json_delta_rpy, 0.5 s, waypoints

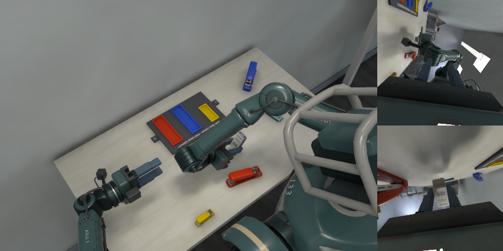R 405 -48 52, 0 -88 -47, 100 -1 0, 31. L 426 226 171, -2 -100 0, 1 0 100, 40. Base. Camera -68 467 1124, 47 -34 -81, -59 -81 -1

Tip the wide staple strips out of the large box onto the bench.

{"right": {"position": {"x": 0.3, "y": 1.3, "z": 13.4}, "rotation": {"roll": 20.7, "pitch": 0.0, "yaw": 0.1}, "grip": 0.27}, "left": {"rotation": {"roll": 0.1, "pitch": 0.1, "yaw": 0.0}}, "base": {"forward": -0.2, "left": 0.0, "turn_left": 0.0}}
